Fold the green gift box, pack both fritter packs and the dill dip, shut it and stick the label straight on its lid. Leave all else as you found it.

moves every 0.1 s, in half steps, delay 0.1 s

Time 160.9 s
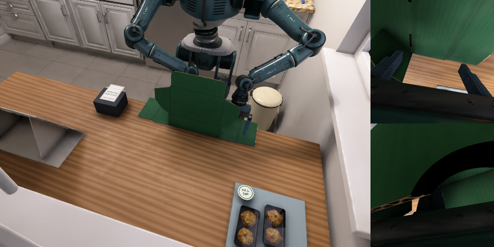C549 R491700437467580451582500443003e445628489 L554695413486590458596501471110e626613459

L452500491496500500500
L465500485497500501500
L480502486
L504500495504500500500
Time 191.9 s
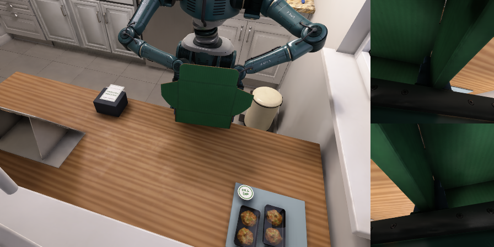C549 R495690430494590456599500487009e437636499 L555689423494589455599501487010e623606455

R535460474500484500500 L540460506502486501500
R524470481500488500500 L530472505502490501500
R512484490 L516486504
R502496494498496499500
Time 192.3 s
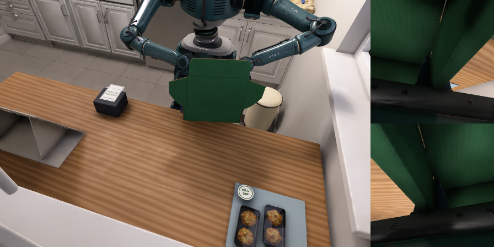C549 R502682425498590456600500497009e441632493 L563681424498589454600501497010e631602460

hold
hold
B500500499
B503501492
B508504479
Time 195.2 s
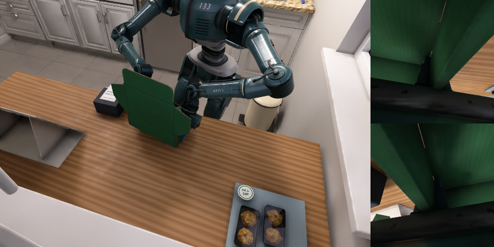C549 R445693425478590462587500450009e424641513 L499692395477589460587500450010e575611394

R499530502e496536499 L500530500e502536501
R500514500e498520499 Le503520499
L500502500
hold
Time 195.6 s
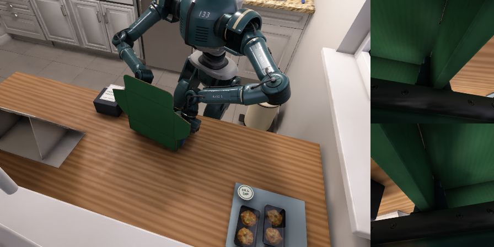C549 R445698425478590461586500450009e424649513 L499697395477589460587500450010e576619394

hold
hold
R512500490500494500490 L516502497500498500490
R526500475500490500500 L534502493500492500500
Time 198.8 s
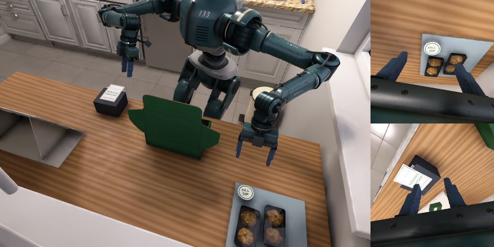C549 R434655462483595474556488418045e407626534 L563669355496595469594493467093e623615421

R430458602494534498500 L550492380491490501500
R434458597496532499500 L547494385491490501500
R444466584496528500500 L544506393494490500500
R459476559497520501500 L535522411494492500500
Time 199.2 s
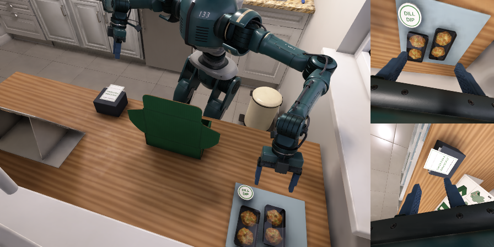C549 R420646483478594475535484408045e405620559 L574668330497593464596493474093e617613414

R478488530500512500500 L518552439
R492496510 L505574463
L499572480
R500500500 L498552489
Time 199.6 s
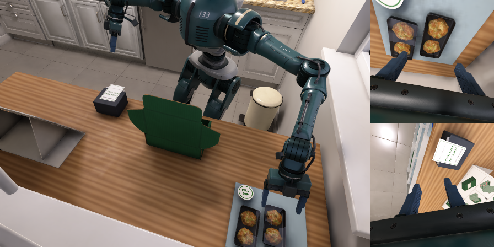C549 R416644489476594476529483406045e406618569 L578679318498593462597492477093e608613407

L498526495e490498492
L498510499e497494497
hold
hold
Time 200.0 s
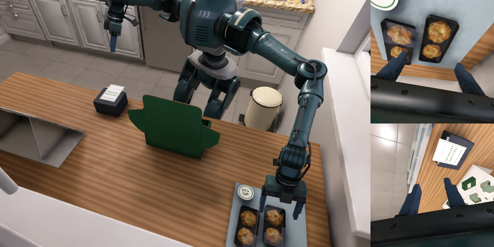C549 R416644489476594476529483406045e406618569 L578684317498592462597492477093e606613405

L502516494500500500496
L505534487
L507550481501502498496
L509556480501502498496
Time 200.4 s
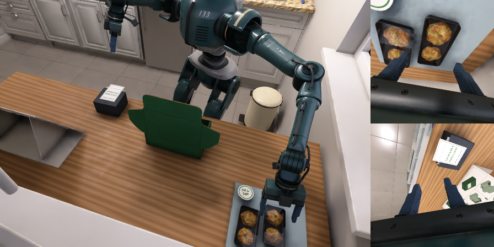C549 R416644489476594476529483406045e406618569 L579689315498592462597492477086e604614404

L506552485500502500496
L502544490500500500496
L500532494
L500534494498500499496
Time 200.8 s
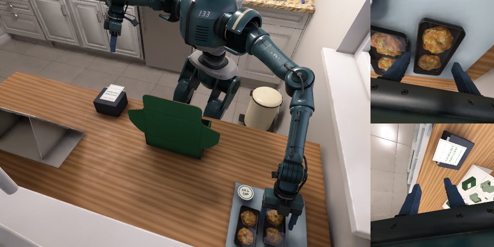C549 R416644489476594475529483406045e406618569 L580697313498592462597493476080e597618401

L500536494
L505534493500500494496
hold
L502532494502500490496
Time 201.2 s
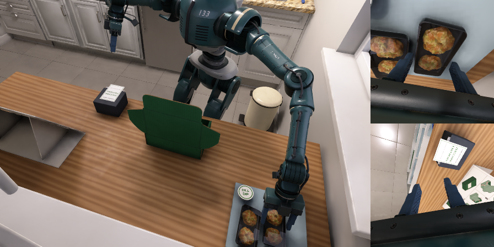C549 R416644489476594475529483406045e406618569 L580698312495592461597495476071e597619401

L496518492498498493500
hold
hold
L498506499501500498496
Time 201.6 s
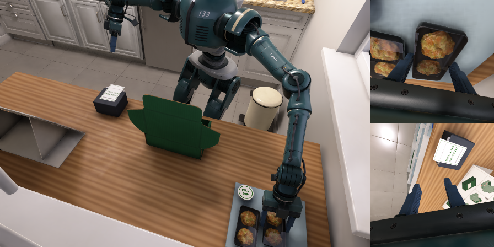C549 R416644489476594476529483406045e406618569 L580701312497592461597493476070e595620400

hold
L500506500501500498505
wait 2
L500488500
L500468500
L498442506500502500500
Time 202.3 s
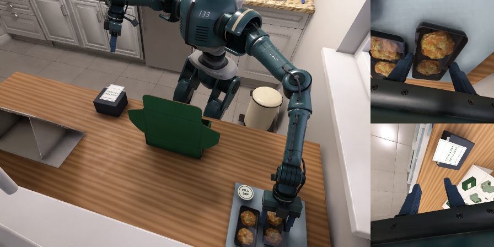C549 R416644489476594476529483406045e406618569 L580700312498592462597492476070e595619400

L495426519500506500500
L487436546500514500500
L481454574500524500500
L474468599500532500500
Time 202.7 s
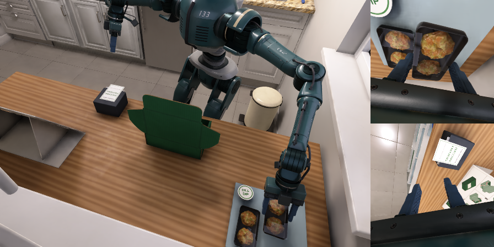C549 R416644489476594476529483406045e406618569 L578686319496592462595491469070e605614405

L471476613502538501500
L467478620502540501500e569508574
L467480620502540501500e559512571
L467480620504540501500e553512571
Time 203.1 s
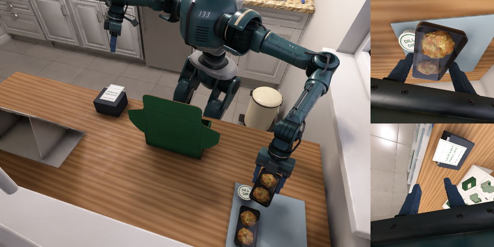C549 R416644489476594476529483406045e406618569 L572681343486592464583491444070e622614419

L468478621504540501500
L468478621502540501500
L469480619502540501500
L467480618502540501500e527502559
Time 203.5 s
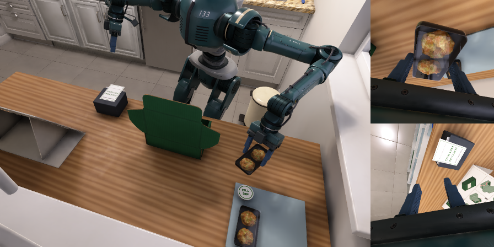C549 R416644489476594476529483406045e406618569 L565676368476592470563491423070e631615434

L462478616502540501500e523504553
L451478605502540501500e510502529
L440480593502542501500e504500508
L427482577502542501500e487496472
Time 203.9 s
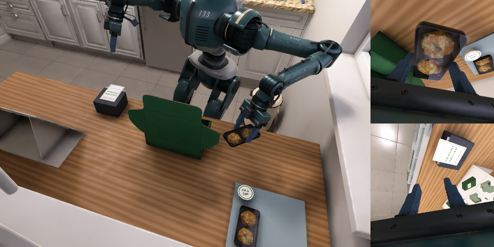C549 R416644489476594476529483406045e406618569 L556671391468592478538491408070e636616444

L411480561502540501500e475498440
L395482549502540501500
L386482537502540501500
L381482529502540501500
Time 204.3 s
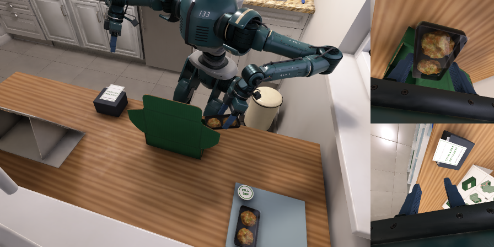C549 R416644489476594476529483406045e406618569 L537667404464592489509492401070e631615433

L380484524500538500500
L389494523499534502500
L406508519501530503500
L432532511501522503500
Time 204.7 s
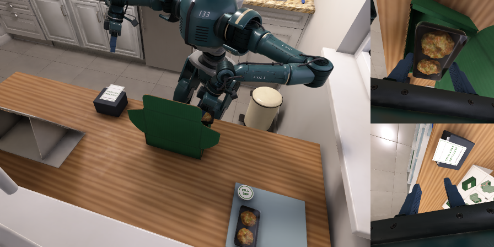C549 R416644489476594476529483406045e406618569 L513665409462593499482492402070e611612409

L456552503499514502500
L479556499
L494548498500502500500e488504491
L501528498
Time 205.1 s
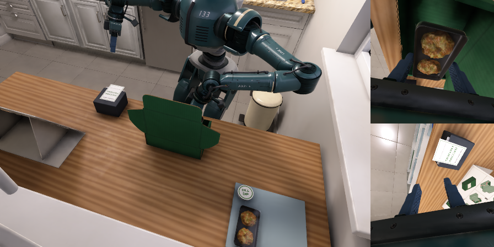C549 R416644489476594476529483406045e406618569 L504675410462592503474492404070e599613401

hold
hold
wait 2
L500512500
L498528499
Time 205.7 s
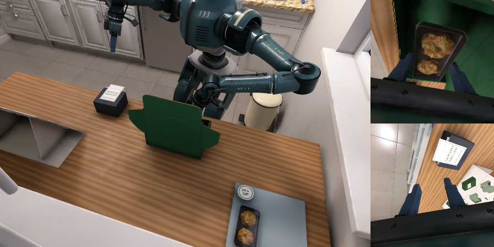C549 R416644489476594476529483406045e406618569 L504678409462592503474492404070e599613401

L498552499
L499570497
L500576496
L498570495500502500500
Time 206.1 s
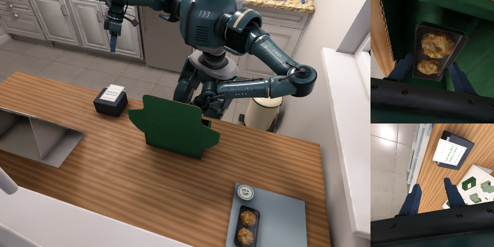C549 R416644489476594476529483406045e406618569 L504688409462592503474492404070e596616400

L500554496
L501540498
L501528498
L498516499500500500518
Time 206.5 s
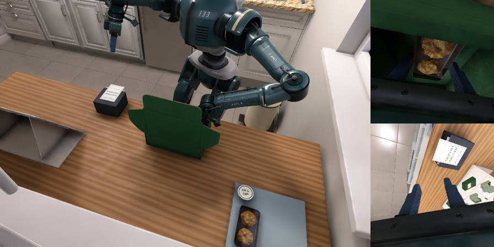C549 R416644489476594476529483406045e406618569 L504700408462592503473492404070e593619399

L501512498
hold
hold
L501502503
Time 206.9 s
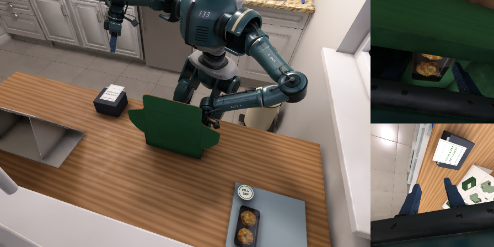C549 R416644489476594476529483406045e406618569 L503702407462592504473493404087e592620399

hold
hold
L508480501
L520454499
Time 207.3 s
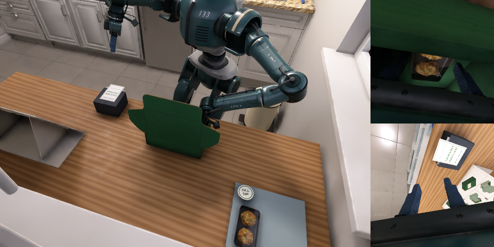C549 R416644489476594476529483406045e406618569 L503702408462592504473493404088e592620399

L532422495
L541404494498498499500
L548400490500496500500
L557410485500492500505
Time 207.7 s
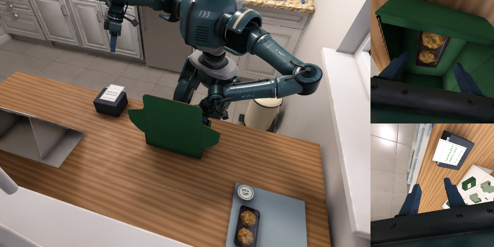C549 R416644489476594476529483406045e406618569 L511685407462592502474492404088e602615403

L577434471500478500500
L595460456500466500500
Re501500498 L608480444500458500500e582506590
L614490440500454500500e571510592
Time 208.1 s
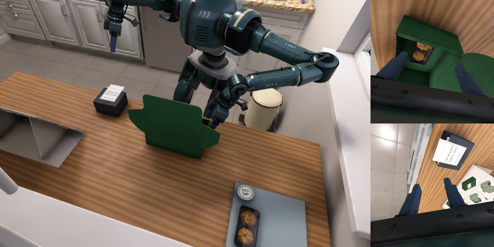C549 R416644489476594476529483406045e406618569 L528673400462592495492492401093e619613417

L616494438501452498500e557508587
L615494436501452498500e546504579
L602492431500452500500e528508557
L585492425500454500500e514506531
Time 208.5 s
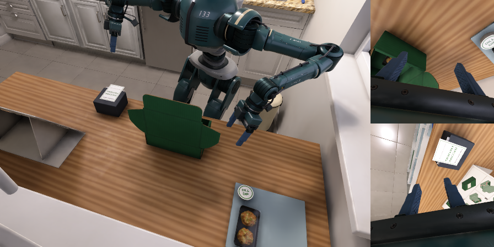C549 R416644489476594476529483406045e406618569 L552671386465592483527492404093e632614436

L563492415499454497500e498500495
L542492403499452497500e485496467
L517492391498452499500e469496440
L499492380498452499500
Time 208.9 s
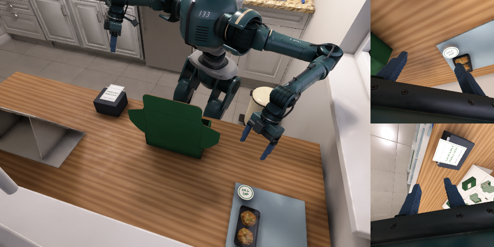C549 R416644489476594476529483406045e406618569 L564670367474593473558492419093e633615436

L484492377498452499500
L476490374498452499500
L473490371497452501500
L474494373498454499500
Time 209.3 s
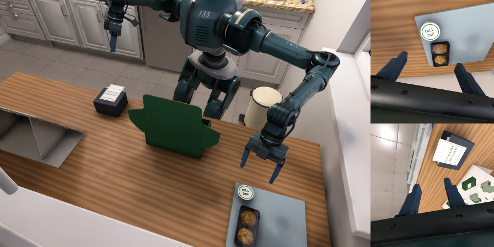C549 R416644489476594476529483406045e406618569 L561668341485593465582492444093e621613419

L476506385498458499500
L478522403498466499500
L486550435498480499500
L492572465
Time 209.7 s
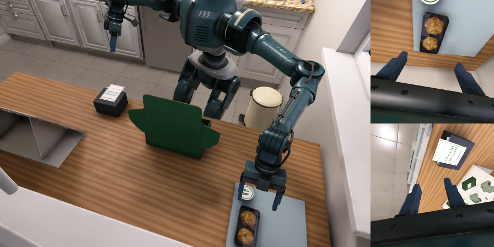C549 R416644489476594476529483406045e406618569 L557670318495593463595493469093e601612403

L496572482
L497552490e479508488
L498528495498500499500
hold
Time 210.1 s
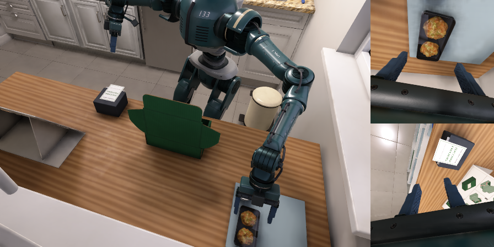C549 R416644489476594476529483406045e406618569 L557683314496593462595492471093e594615399

L499502502
hold
L500504500
L499514497
